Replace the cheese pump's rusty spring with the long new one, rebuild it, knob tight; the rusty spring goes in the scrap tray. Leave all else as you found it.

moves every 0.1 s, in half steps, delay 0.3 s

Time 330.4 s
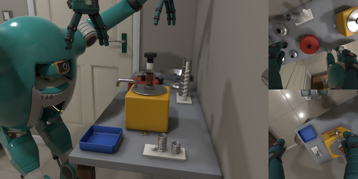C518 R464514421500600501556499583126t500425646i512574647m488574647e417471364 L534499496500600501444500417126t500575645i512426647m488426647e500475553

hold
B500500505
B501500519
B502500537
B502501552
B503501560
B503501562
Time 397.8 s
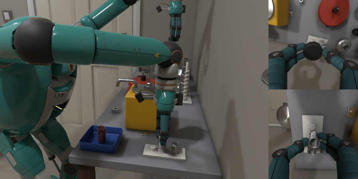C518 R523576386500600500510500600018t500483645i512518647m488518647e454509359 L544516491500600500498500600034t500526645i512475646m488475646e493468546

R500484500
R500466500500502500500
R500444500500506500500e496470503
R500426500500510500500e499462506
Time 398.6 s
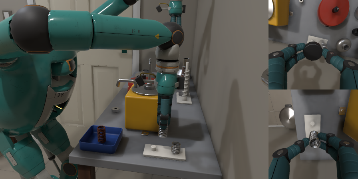C518 R523560386500600500516500599017t500484645i512518646m488518646e453501360 L544516492500600500498500600034t500526645i512475646m488475646e493467546

R498400514500516500500
R494406529498518500500
R491416552500522500500
R488432570500524500500
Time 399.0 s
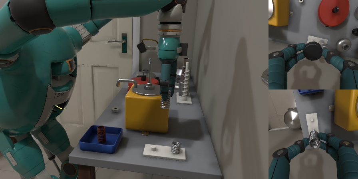C518 R523537388500600500528500596017t500484645i512518646m488518646e453492364 L544516491500600500498500600034t500526645i512475646m488475646e493468546

R486448585500524500500e512464539
R485458593500524500500e512466541
R483462595500524500500e514470544
R483464595500524500500e513472547
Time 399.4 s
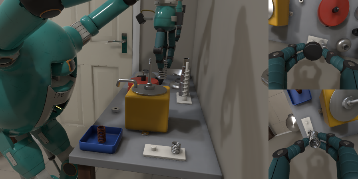C518 R521523399500600500542500591017t500484645i512518646m488518646e455486369 L544516491500600500498500600034t500526645i512475646m488475646e493467546

R483466593500522500500e513474551
R484468589500520500500e511474551
R488486570502514500500
R492504546502506500500
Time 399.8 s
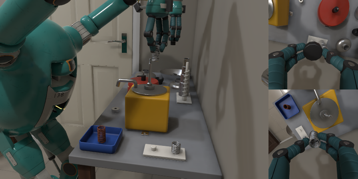C518 R517514422500600500559500581017t500484645i512518646m488518646e458477381 L544516491500600500498500600034t500526645i512475646m488475646e493467546

R495510521
hold
hold
hold
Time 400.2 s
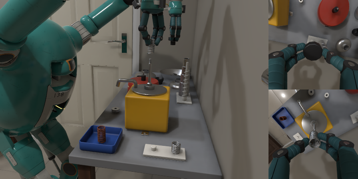C518 R514513433500600500564500577017t500484645i512518646m488518646e460475387 L544516491500600500498500600034t500526645i512475646m488475646e493467546

hold
R500510500
R498522500
R498528500
R500532500
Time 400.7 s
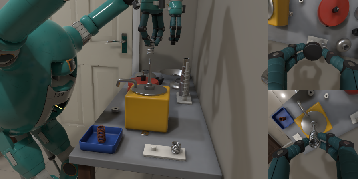C518 R514514433500600500564500577017t500484645i512518646m488518646e460476386 L544516492500600500498500600034t500526645i512475646m488475646e493467546

R500544500
R500554500e504518487
R500562500e504520487
R500562500
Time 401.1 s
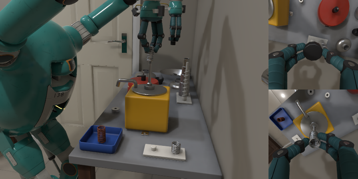C518 R514521434500600500564500577017t500484645i512518646m488518646e461479384 L544516492500600500498500600034t500526645i512475646m488475646e493467546

R498558500
R500550500
R500538500
R500526500
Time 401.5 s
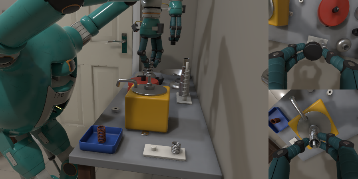C518 R514535434500600500564500576017t500484645i512518646m488518646e462484381 L544516491500600500498500600034t500526645i512475646m488475646e493468546

R500512500
hold
hold
Rt500505498i500495498m500495498
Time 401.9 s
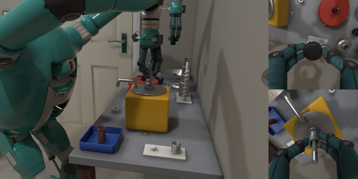C518 R514541434500600500564500576017t500484645i512518646m488518646e463487380 L544516492500600500498500600034t500526645i512475646m488475646e493468546

R500498500t500501500i500499500m500499500
R500496500t500499500i500502500m500502500
R500490500t500498500i500503500m500503500
R500474500t500497500i500504500m500504500
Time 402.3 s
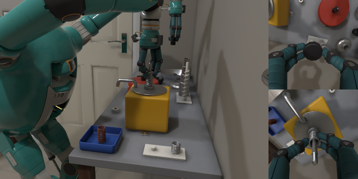C518 R514541434500600500564500576018t500483645i512518646m488518646e463487380 L544516492500600500498500600034t500526645i512475646m488475646e493468546

R500454500t500491500i500507500m500508500e491474507
R500432500t500486500i500512500m500512500
R496420503t500488500
R484430514i500507500
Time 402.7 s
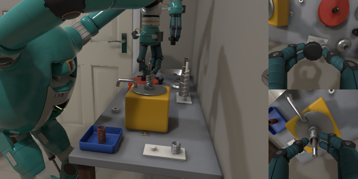C518 R514535433500600500564500576027t500478645i512523647m488523647e462484381 L544516491500600500498500600034t500526645i512475646m488475646e493467546

R465450527500502500500t500497500
R442484545500504500500e486476502
R425516557500504500500t500499500e488482498
R418530560500504500500e492488499
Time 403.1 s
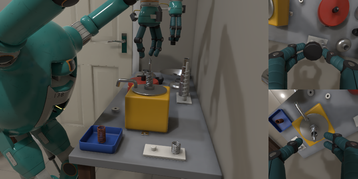C518 R510520437500600500565500576048t500467645i512532647m488532647e460478384 L544516492500600500498500600034t500526645i512475646m488475646e493467546

R420536560500504500500e497492505
R425550557500506500500e505500509
R434566550e512508512
R452582535502504502500e518520512
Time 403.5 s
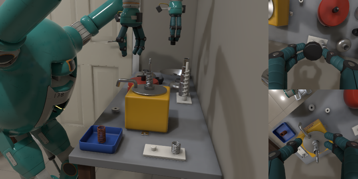C518 R493526449501600500567500574049t500466645i512533647m488533647e458475384 L544516491500600500498500600034t500526645i512475646m488475646e493468546

R471598522502504502500e521530507
R486604512
R494606503500502500500
R498608500500504500500
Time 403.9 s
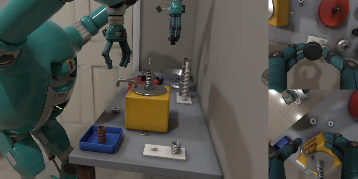C518 R483540457500600500570500572049t500466645i512533647m488533647e460476386 L544516492500600500498500600034t500526645i512475646m488475646e493467546

R500602500e523546507
R500580500
R500554500
R500528500
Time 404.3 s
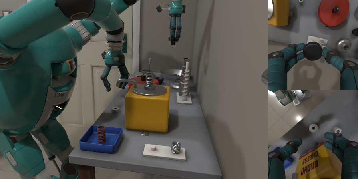C518 R482567458500600500571500570050t500466645i512533647m488533647e467489388 L544516491500600500498500600034t500526645i512475646m488475646e493467546

R500508498
hold
hold
R500512500t500503500i500497500m500497500
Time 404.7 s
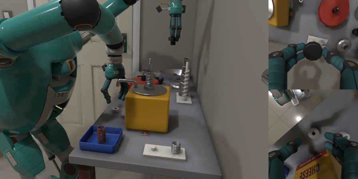C518 R482574458500600500571500570050t500466645i512533647m488533647e469493388 L544516491500600500498500600034t500526645i512475646m488475646e493467546

R498528500
R498538500m500498500
R498538500t500504499i500497499m500497499
R498536500t500501500i500499500m500499500
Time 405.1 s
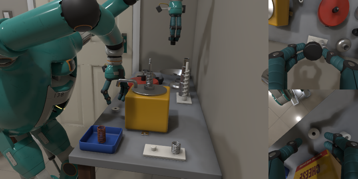C518 R482577458500600500571500570046t500468645i512531647m488531647e469495388 L544516492500600500498500600034t500526645i512475646m488475646e493467546

R500530500
R500516500i500501500m500501500
Rt500499500
hold
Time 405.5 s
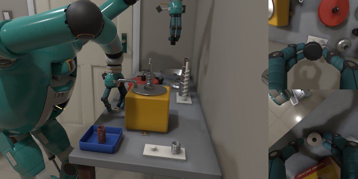C518 R482584458500600500571500570042t500470645i512529647m488529646e471499389 L544516492500600500498500600034t500526645i512475646m488475646e493467546

R500500500
Rt500504500i500496500m500496500
hold
Rt500505500i500496500m500496500
Rt500505500i500496500m500496500
Rt500505500i500496500m500496500
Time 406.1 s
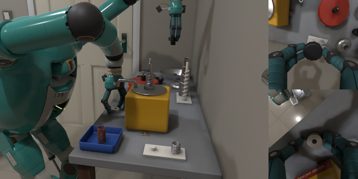C518 R482585458500600500571500570040t500471645i512528646m488528646e471500389 L544516491500600500498500600034t500526645i512475646m488475646e493467546

Rt500504500i500496500m500496500
Rt500504500i500496500m500496500
Rt500505500i500496500m500496500
Rt500499500i500501500m500496500
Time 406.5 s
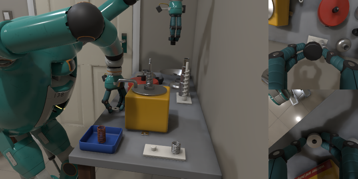C518 R482585458500600500571500570030t500477645i512524646m488523646e471500389 L544516492500600500498500600034t500526645i512475646m488475646e493467546

Rt500503499i500498499m500499500
Rt500507497i500494498m500496498
Rt500511496i500492498m500494498
Rt500508497i500494498m500495498
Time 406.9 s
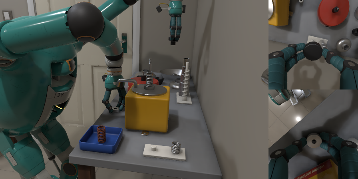C518 R482585458500600500571500570027t500477646i512523647m488521647e471500389 L544516492500600500498500600034t500526645i512475646m488475646e493467546

Rt500508498i500493499
R500496500m500495499
R500482500
R500464500i500493498m500494499e493474497
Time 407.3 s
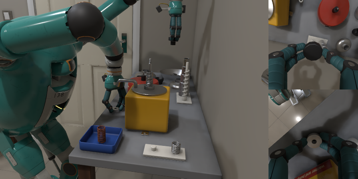C518 R482585458500600500571500570025t500479645i512522646m488521646e471500389 L544516492500600500498500600034t500526645i512475646m488475646e493467546

R502438500t500508497i500492497m500494498e485456494
R502414502t500509497
R500398502500498500500m500493498
R500390500t500511496i500491497
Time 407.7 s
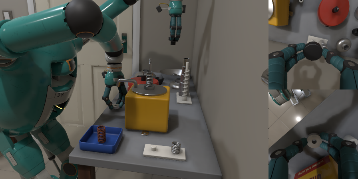C518 R482577458500600500571500570025t500479645i512522647m488521646e469494388 L544516491500600500498500600034t500526645i512475646m488475646e493467546

R502388500500498502500e473446494
R504388497500496502500e471446498
R513392492m500492497
R524398483500496500500
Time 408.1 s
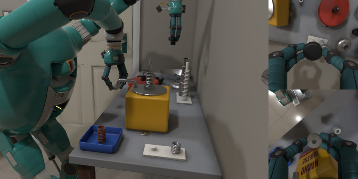C518 R482554458500600500570500571024t500480645i512522646m488520646e464483386 L544516491500600500498500600034t500526645i512475646m488475646e493467546

R544410468498496500500
R562426455498496500500
R577444445500496500500e493494493
R582458440500496500500
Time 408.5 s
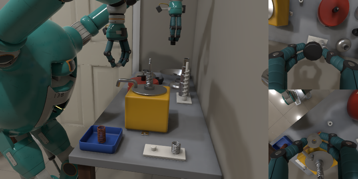C518 R485534455500600500568500573024t500480645i512522646m488520646e459476385 L544516492500600500498500600034t500526645i512475646m488475646e493468546

R584464438498496500500
R580470440498496500500
R564488453
R544504468500498498500
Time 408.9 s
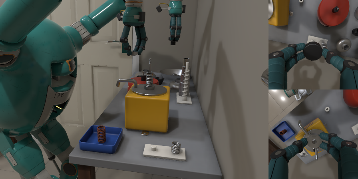C518 R504521441499600500566500575024t500480645i512522646m488520646e459476384 L544516491500600500498500600034t500526645i512475646m488475646e493467546

R522508483
R507502495
hold
hold
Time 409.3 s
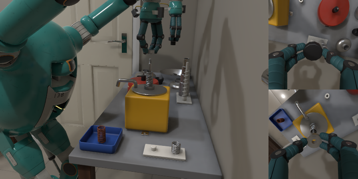C518 R515520434500600501564500577024t500480645i512522646m488520646e461479385 L544516491500600500498500600034t500526645i512475646m488475646e493467546

R500512500
R500522500e499504494
R500528498e499502494
R498526500e501506494
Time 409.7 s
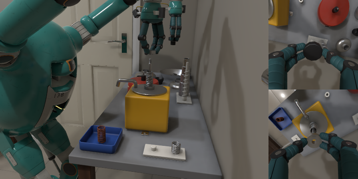C518 R515521434500600500564500577024t500480645i512522646m488520646e461479385 L544516492500600500498500600034t500526645i512475646m488475646e493467546

R498528500
R500528500
R500534500
R500542500
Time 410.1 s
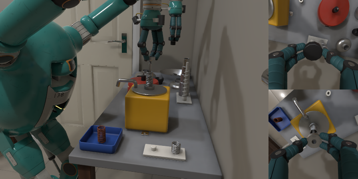C518 R515527434500600500564500577024t500480645i512522646m488520646e461481383 L544516492500600500498500600034t500526645i512475646m488475646e493468546

R500536500
R500524500
R500512500
hold
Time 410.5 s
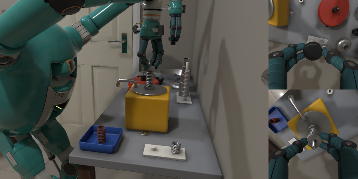C518 R515534434500600500564500577024t500480645i512522646m488520646e462484382 L544516491500600500498500600034t500526645i512475646m488475646e493467546

hold
Rt500505498i500495499m500497499
R500500500t500501500i500500501m500500501
R500496500t500499500i500502500m500501500
R500492500t500498500i500503500m500503500
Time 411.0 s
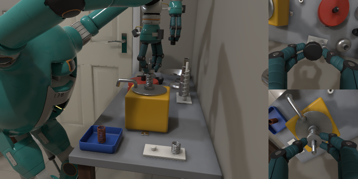C518 R515536434500600500564500576025t500479645i512522646m488520646e462485381 L544516492500600500498500600034t500526645i512475646m488475646e493467546

R500476500t500496500i500504500m500504500
R500456500t500495500i500504500m500505500
R500436502t500495500i500502500e492468517
R499430506i500501500e491462523
R488448532500502500500e500472530
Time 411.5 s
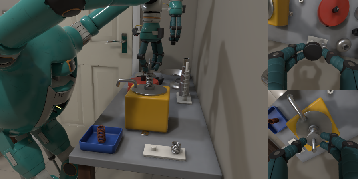C518 R515533433500600500564500577032t500476645i512525647m488524646e462483382 L544516491500600500498500600034t500526645i512475646m488475646e493467546

R478478562e507484535
R471506583500504500500e512490541
R468524591
R467532594500504500500
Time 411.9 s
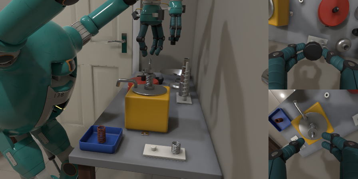C518 R513521438500600500565500576038t500472645i512527647m488527646e461477388 L544516491500600500498500600034t500526645i512475646m488475646e493467546

R468538589500504500500
R471550583500504500500
R475566568500504500500e515514538
R481584549502504500500e516522524
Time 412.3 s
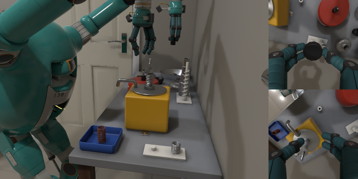C518 R506526458500600500567500574038t500471645i512527647m488527646e465477398 L544516491500600500498500600034t500526645i512475646m488475646e493467546

R488594530502504500500
R494602513
R499600504500502500500
R500600500500504500500e516544498
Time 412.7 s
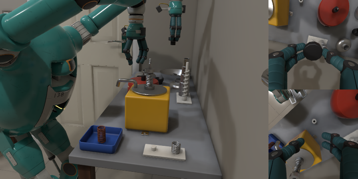C518 R502539470500600500569500572038t500471645i512527647m488527646e468480404 L544516492500600500498500600034t500526645i512475646m488475646e493467546

R500596500e514542502
R500576498e510532501
R498552498e508526499
R500524500
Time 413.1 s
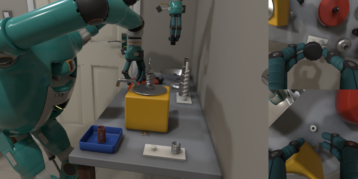C518 R501563472500600500571501570038t500471645i512527647m488527646e473493405 L544516491500600500498500600034t500526645i512475646m488475646e493467546

hold
hold
hold
hold
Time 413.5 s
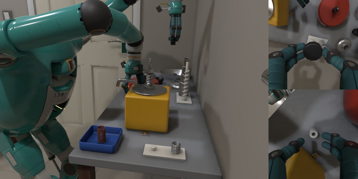C518 R501573472500600500571501570038t500471645i512527647m488527646e474497405 L544516492500600500498500600034t500526645i512475646m488475646e493467546

R498512498t500503500i500498500m500498500
R498528498t500503499i500497499
R498538498t500502500i500498500
R498540500t500503500i500497500m500498500
R498536500t500499500i500501500m500501500
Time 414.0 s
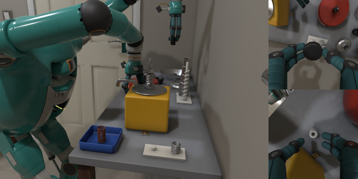C518 R501575472500600500571500570036t500473645i512526647m488526646e474498405 L544516492500600500498500600034t500526645i512475646m488475646e493467546

R500530500t500504499i500497499m500497499
R500516500t500499500i500501500m500500501
Rm500500501
Ri500501501
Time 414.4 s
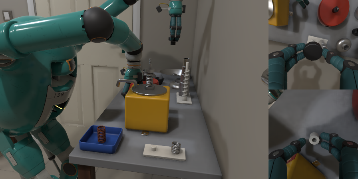C518 R500583472500600500571500570033t500475645i512524646m488525646e475503405 L544516492500600500498500600034t500526645i512475646m488475646e493467546

hold
Rt500503500i500496500m500495499
Rt500504501i500495500m500494500
Ri500495500
Rt500504500i500495500m500495500
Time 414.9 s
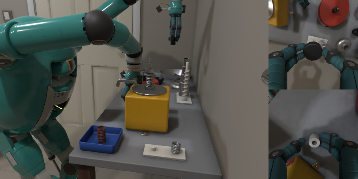C518 R500584472500600500571500570033t500474645i512524647m488525647e475503405 L544516491500600500498500600034t500526645i512475646m488475646e493467546

Rt500506500i500495500m500495500
Rt500506500i500495500m500495500
Rt500505500i500495500m500495500
Rt500501500i500495500m500499500
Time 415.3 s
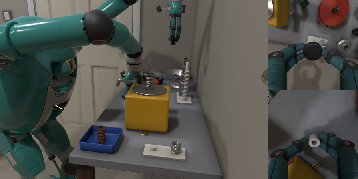C518 R500584472500600500571500570020t500480646i512518647m488517647e475503405 L544516492500600500498500600034t500526645i512475646m488475646e493467546

Rt500504499i500498499m500497499
Rt500509497i500495498m500494498
Rt500513494i500492496m500491496
Rt500513494i500491496m500491496
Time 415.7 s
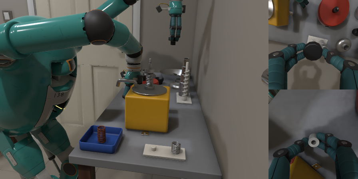C518 R500584472500600500571500570016t500482646i512515647m488515647e475503405 L544516492500600500498500600034t500526645i512475646m488475646e493467546

Ri500490496m500490496
Rt500512496
R500498500
R500484500
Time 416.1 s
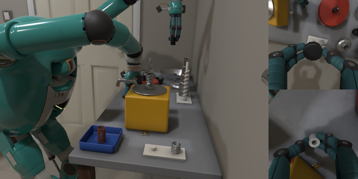C518 R500584472500600500571500570013t500485645i512515646m488515646e475503405 L544516492500600500498500600034t500526645i512475646m488475646e493467546

R500462500e493470497
R500436500
R500416500
R502398500500498500500
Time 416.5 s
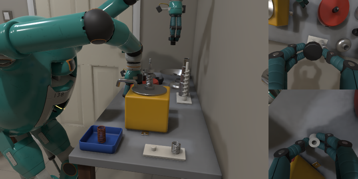C518 R500580472500600500571500570013t500485646i512515646m488515646e475500405 L544516491500600500498500600034t500526645i512475646m488475646e493467546

R502392500500496500500e481444497
R502388500e480444501 L500500500
R502388498500498500500e478446501
R504392487500496500500
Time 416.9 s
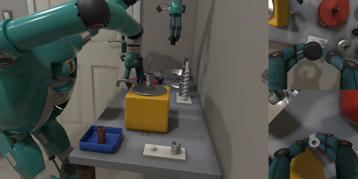C518 R500559472500600500570500571013t500485646i512515646m488515646e472490404 L544516491500600500498500600034t500526645i512475646m488475646e493467546

R512396472
R521410449500496500500
R526426428500496502500
R532444413498496502500e480484456
